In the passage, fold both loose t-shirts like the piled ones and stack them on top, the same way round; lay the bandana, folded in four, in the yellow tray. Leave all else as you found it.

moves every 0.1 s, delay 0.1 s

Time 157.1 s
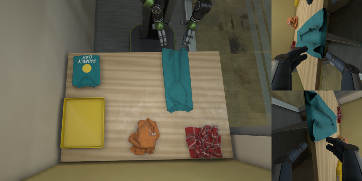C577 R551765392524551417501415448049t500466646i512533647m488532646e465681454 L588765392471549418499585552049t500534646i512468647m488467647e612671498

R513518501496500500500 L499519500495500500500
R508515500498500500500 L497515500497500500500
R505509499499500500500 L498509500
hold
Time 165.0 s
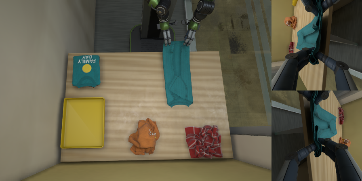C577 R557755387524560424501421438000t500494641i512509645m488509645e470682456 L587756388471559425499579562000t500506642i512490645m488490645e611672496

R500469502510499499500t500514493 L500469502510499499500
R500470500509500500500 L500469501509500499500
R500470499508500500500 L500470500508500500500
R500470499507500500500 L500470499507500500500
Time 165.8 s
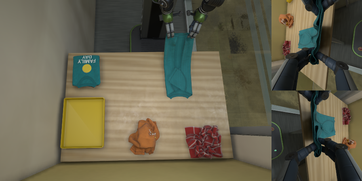C577 R557733388526575440501437422000t500494642i512509645m488509645e473683459 L587733389472574439499563577000t500506642i512490645m488490645e611673495

R500473500505500499500 L500474500505500500500
R500478500 L500478499504500500500
R500484500503500500500 L500484500
R499491500 L500490500
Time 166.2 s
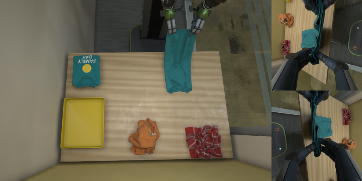C577 R557722388527579444501442418000t500494642i512509645m488509645e477684459 L587722389473578444499558582000t500506642i512491645m488490645e611675491

R500496500
R500499500
hold
hold
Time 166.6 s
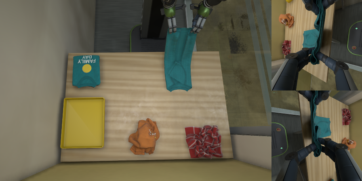C577 R557720388526580445501443418000t500494642i512509645m488509645e477684458 L587720389473579445499557582000t500506642i512491645m488490645e611675491

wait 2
R500501496499500500500 L500501496
R501502491 L500501491499500500500
R501502485498500500500 L501502484498499500500
R501503480497500500500 L502503479497499500500
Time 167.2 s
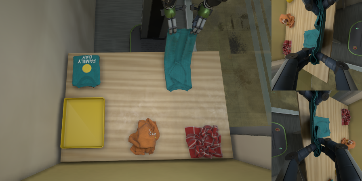C577 R557720386526579444501442418000t500494642i512509645m488509645e479684458 L587720386473578444499558581000t500506642i512491645m488490645e610676488

R502504474496501500500 L502503474497499499500
R502505470496501500500 L502504471497500499500
R502505469497501500500 L502505469497500499500
R502506469497500501500 L503506469
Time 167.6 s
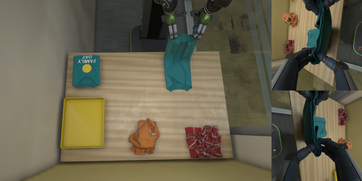C577 R558722375526576441501439421000t500494642i512509645m488509645e484685455 L588722376474576440499561579000t500506642i512491645m488490645e609680480

R502506469 L503506469498499499500
R503506469 L502506469
R502507469 L502507469
R502509469 L503508469
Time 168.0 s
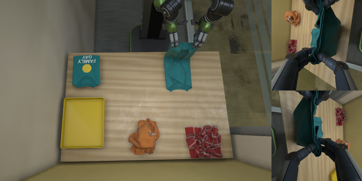C577 R559723365525576440501437422000t500494642i512509645m488509645e489686451 L589723366475575439499563578000t500506642i512491645m488490645e608683473

R502510469501501500500 L503509469501500499500
R503511469 L503510469502499499500
R502512469502500500500 L502512469
R502513470502500500500 L502513470502499499500
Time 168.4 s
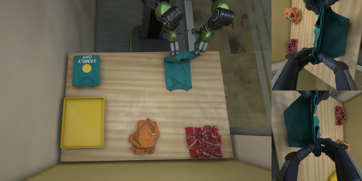C577 R560727354525576440501438421000t500494642i512509645m488509645e495687444 L590726354476576440499561579000t500506642i512491645m488490645e607686461

R501514472502500500500 L501514472502500500500
R500515473503500500500 L501515473503500500500
R500517474504500500500 L500517474504500500500
R500519474504500500500 L500519474504500500500
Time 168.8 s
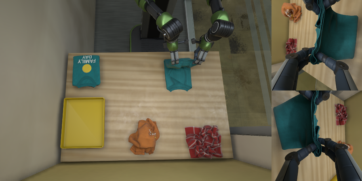C577 R560732343525578443501441419000t500494642i512509645m488509645e501686435 L591732344476578442499559581000t500506642i512491645m488490645e606687449

R500521475505500500500 L500521475505500500500
R499523476506500500500 L500523476506500500500
R500524478507500500500 L501524478507500500500
R499524479507500500500 L501525479507500500500
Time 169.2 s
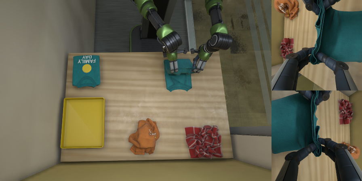C577 R560740334525582448501446416000t500494642i512509645m488509645e505685426 L591739335476582448499553585000t500506642i512491645m488490645e606687437

R500525481507500500500 L500525481508500500500
R500526482508500500500 L500526482508500499500
R500527483509500500500 L500527483509500499500
R500527484510500500500 L500527484509500500500
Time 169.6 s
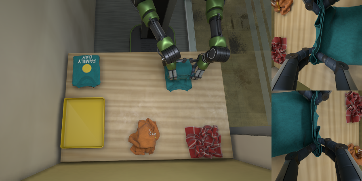C577 R560750326525587458501456410000t500494642i512509645m488509645e511680411 L591750327477587457499543590000t500506642i512491645m488490645e606684420

R499526486509500500500 L500526486509500500500
R499524489509500500500 L500524489509500500500
R499519493507500500500 L500519492507500500500
R500513495505500500500 L500513495506500500500
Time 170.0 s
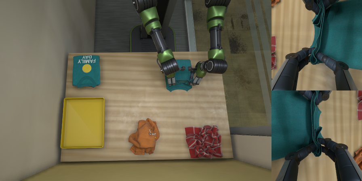C577 R560758322525591467501465406000t500494642i512509645m488509644e514675401 L591758323476591466499534594000t500506642i512491645m488490645e606680410

R500507498503500500500 L500507498
R500503500 L500503500
hold
hold
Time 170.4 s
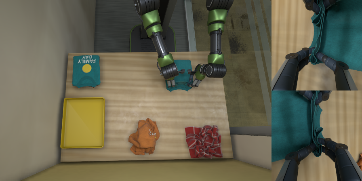C577 R560761321525592470501469405000t500494642i512509645m488509644e516671395 L591761322476592470499530595000t500506642i512491645m488490645e606678404

hold
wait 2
R499500501 L500500502
hold
hold
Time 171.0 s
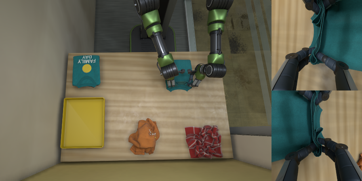C577 R560761321525592470501469405000t500494642i512509645m488509644e516671395 L591760322476592470499531595000t500506642i512491645m488490645e606678404

hold
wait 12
R500503501501500501500 L499503500501500500500
R499505501502500501500 L499505500502500500500
R499508499504500501500 L499508499503500500500
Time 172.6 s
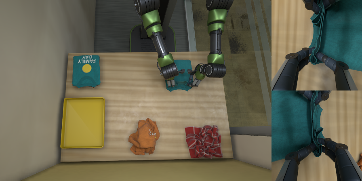C577 R560761322525593471502470405000t500494642i512509645m488509644e516671394 L591761322476593471499529596000t500506642i512491645m488490645e606677403

R499508499504500500500m500487495 L499509498504500500500t500486493m500513495
R499506499503500500500t500512494i500489495m500488495 Lt500487494i500511495m500511495
Rt500509496i500491497m500490497 L500503500t500490495i500509496m500509496
R500501501t500506498i500493498m500493498 Lt500493498i500506498m500506498
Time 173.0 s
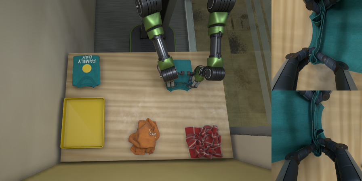C577 R560763321524594475502474403000t500494642i512509645m488509645e518667389 L591763321476594474499526597000t500506642i512491645m488490645e606675399

Rt500504498i500495498m500495498 Lt500495498i500505498m500505498
Rt500502500i500497499m500498499 Lt500498500i500503499m500503499
R500500501t500496501i500502500m500502500 L500500501t500504501i500498500m500499500
Rt500491503i500506501m500505501 Lt500509502i500495501m500496501
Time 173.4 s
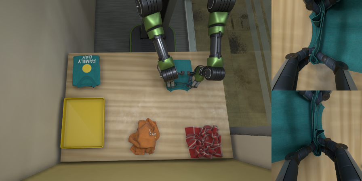C577 R560763321524594475502474403000t500492643i512510645m488510645e518667389 L591763321476594474499526597001t500508643i512490645m488490645e606675399

Rt500491503i500506501m500506501 Lt500509502i500495501m500495501
Rm500504501
Rt500494501i500505501m500505501 Lt500505501i500495501m500495501
R499500501t500496500
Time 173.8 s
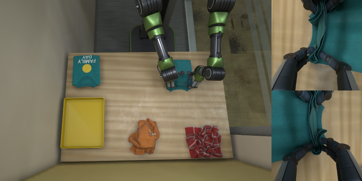C577 R560763321524594475502474403013t500484646i512515646m488515646e518667389 L591763321476594474499526597014t500516645i512485646m488485646e606675399

R499499501t500496500i500504500m500504500 L500499501t500504500i500495500m500495500
Rt500497500i500504500m500504500 Lt500504500i500496500m500496500
R500499501t500497500m500504500 L500499501t500504500i500496500m500496500
R500499501t500497500i500503500 L499499501
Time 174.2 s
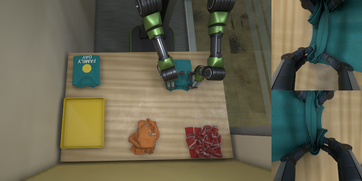C577 R560763321524594475502474403023t500480646i512520647m488519647e518667389 L591763321476594474499526597023t500521645i512480647m488480647e606675399

Rm500502500
hold
hold
R500500500 L500500500
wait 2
L500500501
hold
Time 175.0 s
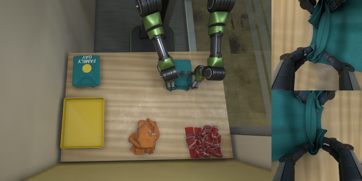C577 R560763321524594475502474403027t500477646i512522647m488522647e518667390 L591762321476594474499526597027t500523645i512478647m488478647e606675399

hold
R500500499 L500500499
R500500497499500500500t500499500m500501500 L500500497499500500500t500501500m500499500
R499500494498500500500 L500500494498500500500
R499501493497500500500t500499500i500501500 L500501493497500500500i500499500
R499500490496500500500 L500500490496500500500
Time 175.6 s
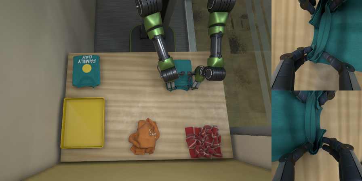C577 R560762320524593474502473404028t500477646i512522647m488522647e518667389 L591762320476593473499527596028t500523645i512478647m488478647e606675399

R500499488495500500500t500499500i500501500m500501500 L500500488495500500500t500501500i500499500m500499500
R500499486495500500500i500501500 L500499486495500499500
R500500485494500500500t500499500i500501500 L500499486494500499500i500499500
R500500485494500500500 L499499485494500500500
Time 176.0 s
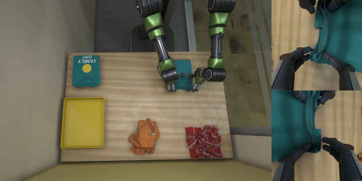C577 R560762315524592469502467406030t500476646i512523647m488523647e519664386 L591762315477592468499533594030t500525645i512477647m488477647e606673396

R500500486494500500500t500499500i500501500m500501500 L500500486493500500500t500501500i500499500m500499500
R500498489494500499500 L500499489494500500500
R499497494494500499500i500501500 L500498494495500500500i500499500
R498494498495501500500 L500494498495500500500
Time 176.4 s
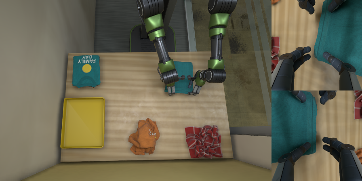C577 R560762310525589463502461408032t500475646i512524647m488524647e519663385 L591762310477589462499539592032t500525645i512476647m488476647e606673396

R498491499496501500500 L501490500496500500500
R498488500497500500500 L502487501497500500500
R498487500t500499500m500501500 L502486500497500500500i500499500m500499500
R498489500498500500500 L502489500
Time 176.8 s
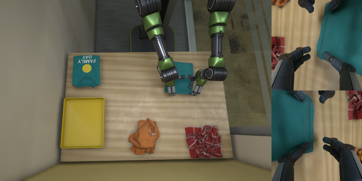C577 R560759309525587458501456410032t500475646i512524647m488524647e517668390 L592758309477587457499544590033t500526646i512476647m488476647e606675399

R498491501 L501492500
hold
L500498501
hold
